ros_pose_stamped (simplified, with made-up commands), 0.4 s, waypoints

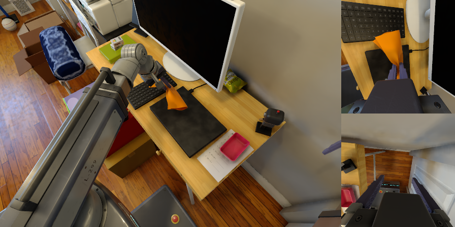R 731 -171 122, 0 0 -100, 0 -100 0, 80. L 492 415 141, 39 -2 -92, 92 -5 39, 6. Camera 247 7 717, 27 44 -86, 79 -61 -7
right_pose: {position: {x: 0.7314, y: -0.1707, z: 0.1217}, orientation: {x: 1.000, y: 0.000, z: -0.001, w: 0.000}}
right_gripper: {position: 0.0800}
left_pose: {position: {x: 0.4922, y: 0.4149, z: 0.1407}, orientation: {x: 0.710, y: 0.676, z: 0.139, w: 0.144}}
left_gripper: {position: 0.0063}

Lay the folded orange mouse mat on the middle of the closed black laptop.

right_pose: {position: {x: 0.7314, y: -0.1707, z: 0.1219}, orientation: {x: 1.000, y: 0.000, z: 0.000, w: 0.000}}
left_pose: {position: {x: 0.5454, y: 0.3009, z: 0.1405}, orientation: {x: 0.706, y: 0.680, z: 0.138, w: 0.144}}
left_gripper: {position: 0.0041}
